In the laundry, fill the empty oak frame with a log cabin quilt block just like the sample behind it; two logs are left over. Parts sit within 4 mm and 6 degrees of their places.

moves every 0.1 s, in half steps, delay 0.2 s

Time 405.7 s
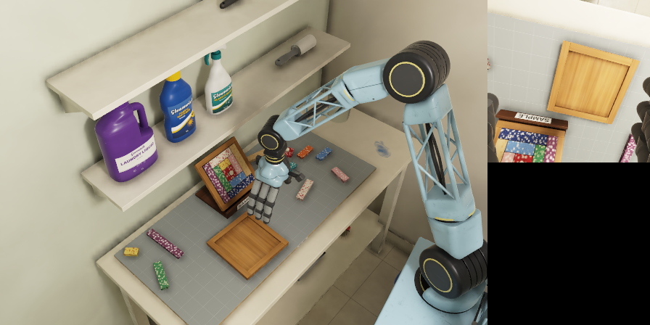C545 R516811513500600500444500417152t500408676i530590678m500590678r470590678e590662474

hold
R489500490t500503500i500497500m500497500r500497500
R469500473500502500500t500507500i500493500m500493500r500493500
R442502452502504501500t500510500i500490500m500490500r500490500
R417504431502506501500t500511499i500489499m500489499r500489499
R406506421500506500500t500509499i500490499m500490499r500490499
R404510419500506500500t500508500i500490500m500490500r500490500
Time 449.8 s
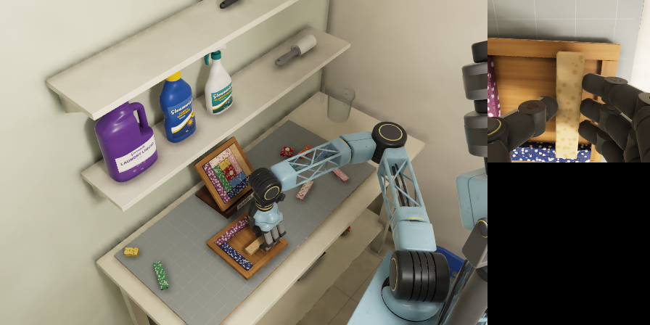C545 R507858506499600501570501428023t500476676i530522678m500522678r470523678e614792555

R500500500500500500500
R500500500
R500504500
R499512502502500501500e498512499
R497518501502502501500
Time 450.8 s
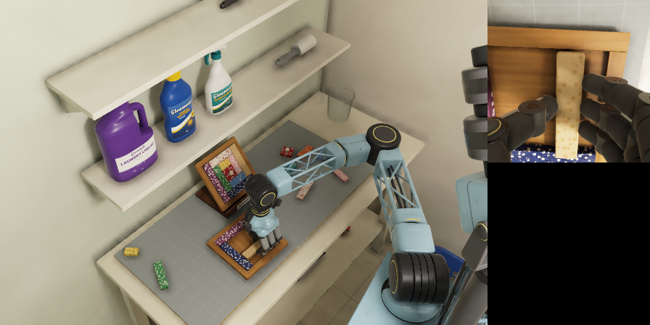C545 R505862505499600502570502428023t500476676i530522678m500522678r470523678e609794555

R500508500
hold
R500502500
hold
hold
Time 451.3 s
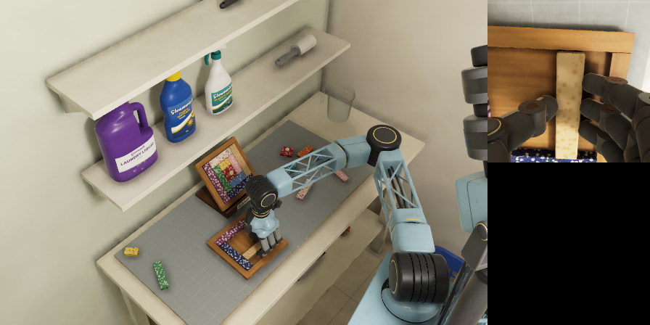C545 R505864505499600501570501428023t500476676i530522678m500522678r470523678e610795555

R500500500t500509497i500495499m500495499r500496499
Rt500502500i500499500m500499500r500499500
Rt500499500i500501500m500501500r500501500
R500498500
Rt500499500i500501500m500501500r500501500
R499498497499500497500i500501500m500501500r500501500
R494496494489498490500t500497500i500504500m500504500r500503500e479506500
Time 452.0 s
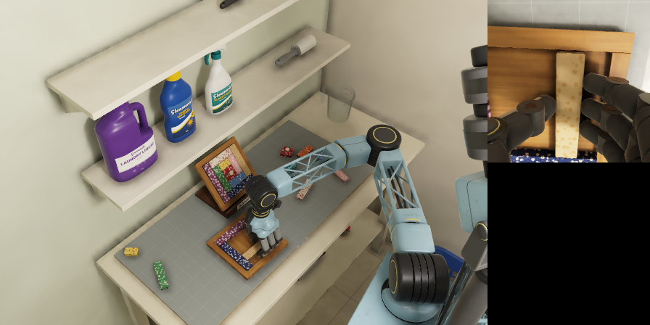C545 R505864505499600501570501428027t500474676i530524678m500524678r470524678e610795555

R493492489481498481500t500497499m500503500e468512500
R504496480486498485500e477510501
R519498474e500504500
R525500474
R521500480
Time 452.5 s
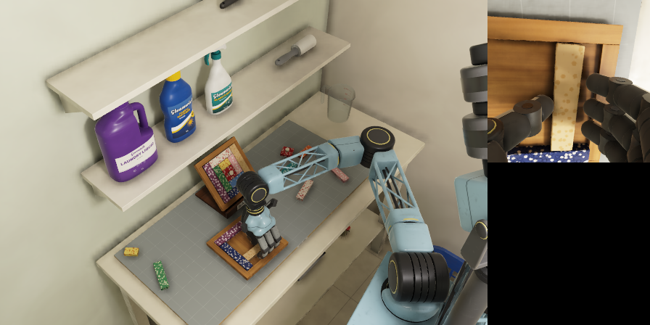C545 R505863502509599491570488430033t500470676i530527678m500527678r470527678e605797555

R513498487r500499500
hold
hold
Rt500501501
Rt500502501
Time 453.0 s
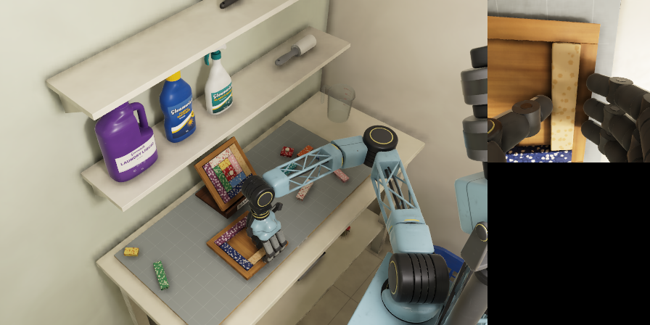C545 R509863498509599492570488430034t500470675i530528678m500527678r470527678e607796555

hold
R497500501t500502500
R497498503
R494488504t500498500i500503500m500503500r500503500
R494470504t500496500i500504500m500504500r500505500e498488499
R504464514t500495500m500504500e511486499
R517470531499498502500e534490500
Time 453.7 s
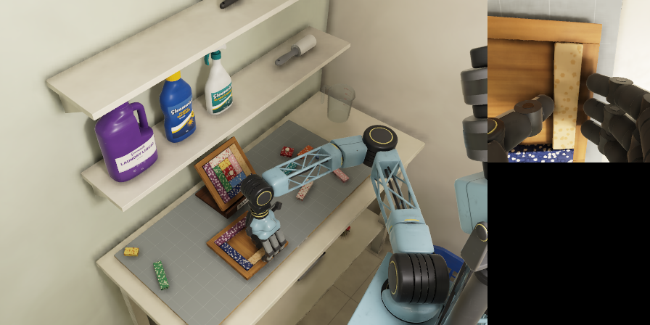C545 R508861499509599492570488430034t500471676i530529678m500528678r470527678e607794555

R532476557503494505500e559494500
R548484580508490509500e587498497
R557490596510488509500e607500492
R562494602510488509500e611506487
R559498603508488507500e602508484
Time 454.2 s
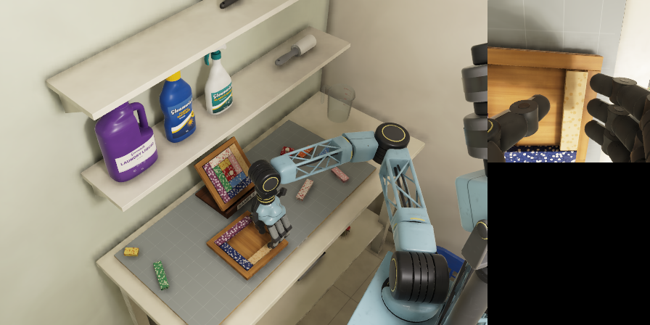C545 R516854513504600495574494433041t500466676i530531678m500531678r470531678e625793554

R559500603505488504500e588510482
R559500603504488501500e578506481
R559500603502488501500e569506480
R559500603502488501500e563508480
R559500603503488499500e554506482
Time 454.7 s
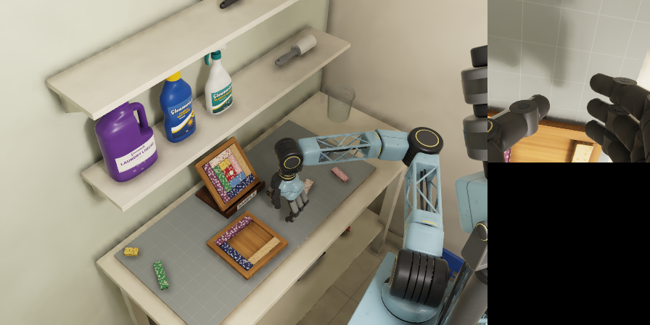C545 R530854538499600499581500441041t500466676i530532678m500531678r470531678e645796550

R558508601503490499500e545508483
R556520600501490498500e538510485
R548526587500490500500e529514488
R535528562502492501500e520514492
R521522534e514514496
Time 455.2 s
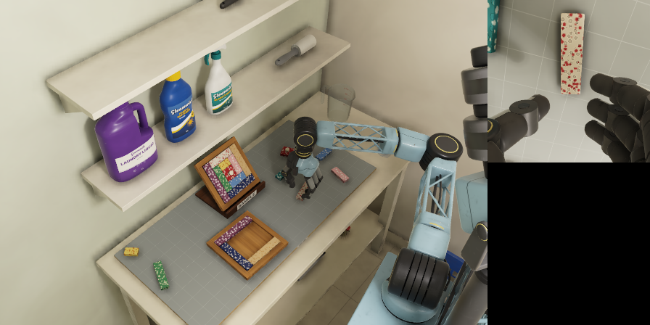C545 R547856569500600499587500451041t500466676i530532678m500531678r470531678e661799545

R506512513
hold
hold
hold
R498510493501502498500
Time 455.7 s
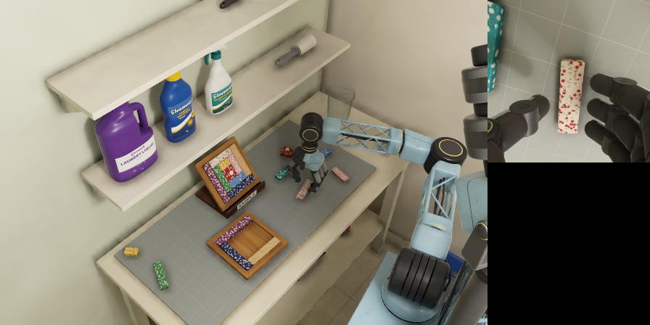C545 R551860575499600500588501453041t500466676i530532678m500531678r470531678e663801544

R495520488501504498500
R497528491
R499528496t500502500i500498500m500498500r500498500e503518499
R501524498r500499500e503518499
R500518500t500506498i500496499m500497499r500497499e501512503
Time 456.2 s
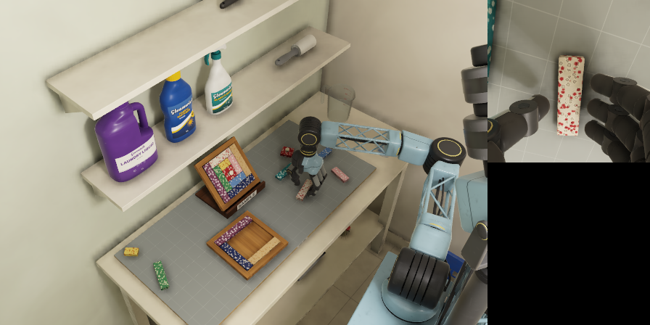C545 R550864573500600500588500452041t500466676i530532678m500531678r470531678e662802544

R500510500t500501500i500499500m500499500r500499500
Rt500501500i500499500
Rt500501500i500499500m500499500
Rt500504499i500497500m500497500r500498500
Rt500507498i500496499m500496499r500497499
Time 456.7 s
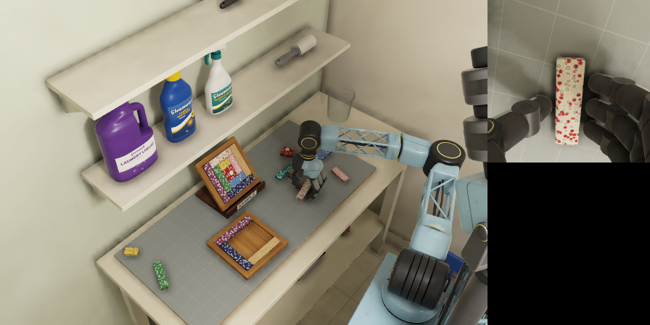C545 R550867573500600500588500452037t500469675i530530678m500530678r470530678e662804544

R500502500t500511497i500493499m500493499r500494499
R497500501t500513496i500491498m500492498r500492498
Rt500511497i500492498m500492498r500493499
Rt500510498i500493499m500493499r500493499
hold
Rt500511497i500493499m500493499
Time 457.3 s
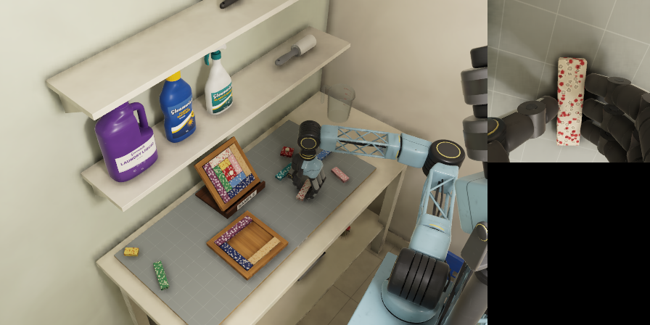C545 R550867573500600500588500452024t500477674i530525677m500525677r470525677e662804544

Rt500512496i500493498m500493498r500493498
R500496500i500492498m500492498
R500480500
R499462497500502500500e497482501
R488452484500514500500
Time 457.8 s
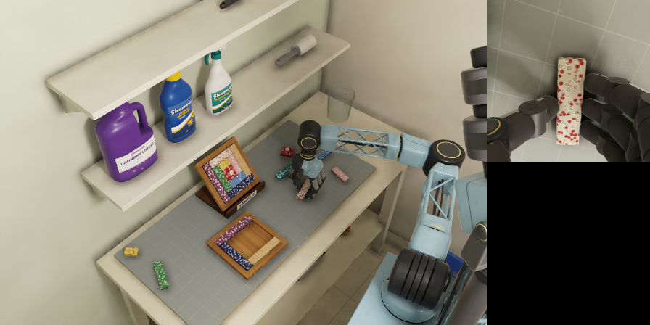C545 R550867573500600500588500452023t500477674i530524678m500524678r470524677e662804544

R474452471500528500500
R458460455500542500500e474436509
R449470442501552503500e468432509
R445480436501558503500e464428507
R443492435501560504500e458428506
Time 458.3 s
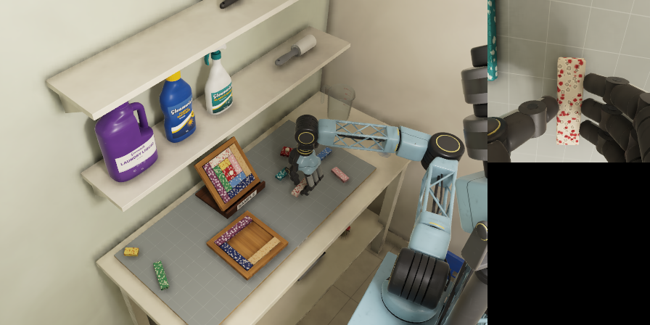C545 R544855566500600501573501432023t500477674i530523678m500524678r470524677e657791546

R443498435499560504500e458450507
R445498436499560504500e453472510
R444500438501560504500e450480511
R443500435501560504500e444482511
R443500435501560504500e442482511
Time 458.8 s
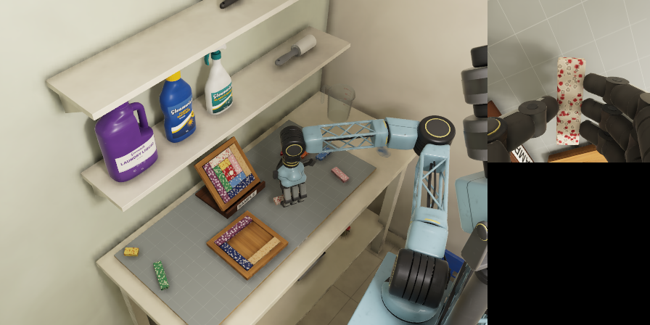C545 R530854550498600502531503405023t500477674i530523678m500524678r470524677e647779548

R443500435499560504500e440482510
R442500433498562506500e434484508
R442500433498562506500e433480506
R442506433498562506500e429484505
R443514435498562506500e425490503
